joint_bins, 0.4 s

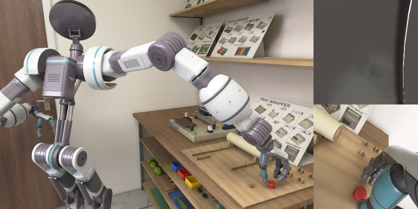R joints 87 127 -132 69 16 20 101, -120 -1027 875, 0 0 -100, 54 -84 0, 43, tips 21 26 154, 34 90 155, 9 90 154. L joints -25 31 34 130 98 -102 -63, 154 341 844, -36 -28 -89, -25 95 -19, 93, tips 21 -1 153, 30 -115 154, 6 -115 154. Torso joints 496. Base. Camera -1045 -810 1397, 93 27 -24, 28 -96 -2

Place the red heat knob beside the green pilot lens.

140 125 119 124 129 126 124 92 128 128 128 128 128 128 128 128 128 128 128 128 128 128 128 128 199 128 128 128 128 128 128 128 128 128 128 128 128 128
